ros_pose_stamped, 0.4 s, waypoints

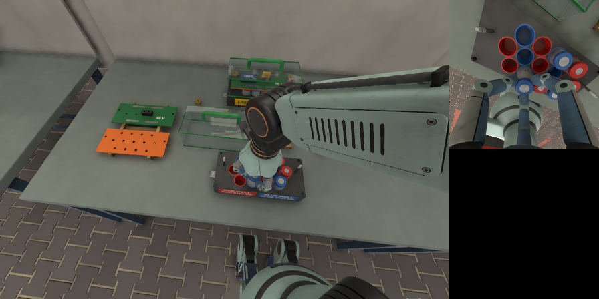R 241 159 957, 0 -1 -100, 0 -100 1, 26, tips 0 -20 146, 18 11 146, -19 11 146. Base. Camera 45 218 1417, 50 6 -86, 12 -99 0
pose: {position: {x: 0.2414, y: 0.1591, z: 0.9566}, orientation: {x: 1.000, y: 0.002, z: -0.001, w: 0.004}}
gripper: {position: 0.0260}
thumb: {thumb_x: 0.0000, thumb_y: -0.0200, thumb_z: 0.1460}
index: {index_x: 0.0183, index_y: 0.0110, index_z: 0.1459}
middle: {middle_x: -0.0186, middle_y: 0.0111, middle_z: 0.1461}
base: {forward: 0.0000, left: 0.0000, turn_left: 0.000}

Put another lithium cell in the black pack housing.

pose: {position: {x: 0.2420, y: 0.1593, z: 0.9468}, orientation: {x: 1.000, y: 0.002, z: -0.001, w: 0.004}}
gripper: {position: 0.0113}
thumb: {thumb_x: 0.0000, thumb_y: -0.0067, thumb_z: 0.1401}
index: {index_x: 0.0021, index_y: 0.0016, index_z: 0.1373}
middle: {middle_x: -0.0014, middle_y: -0.0003, middle_z: 0.1363}
base: {forward: -0.0001, left: 0.0001, turn_left: 0.000}
